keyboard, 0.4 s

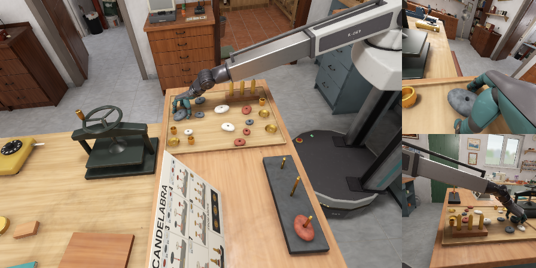R -166 710 827, -21 94 -28, -81 0 59, 71, tips 15 4 122, 24 91 123, 7 91 123, -9 31 78, -18 32 70. Base. Camera 1532, -7 72 69, 100 9 0

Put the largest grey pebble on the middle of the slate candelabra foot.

> x26 thumb 0 11 0 index 0 -13 0 middle 1 -13 0
